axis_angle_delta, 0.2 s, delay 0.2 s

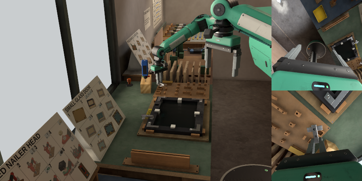R 623 -425 82, 0 -1 -100, 83 56 0, 15. L 463 420 466, -1 0 -100, 56 -83 0, 110. Base. Camera 746 1369 821, 2 -91 -41, -100 0 -6

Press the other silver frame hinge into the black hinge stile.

right position: 0.9 5.6 0.5; rotation: 0.01 -0.01 -1.00 32.1; gripper: 0.0
left position: 0.0 0.0 0.0; rotation: 0.11 -0.99 0.04 0.1
base: 0.0 0.0 0.0
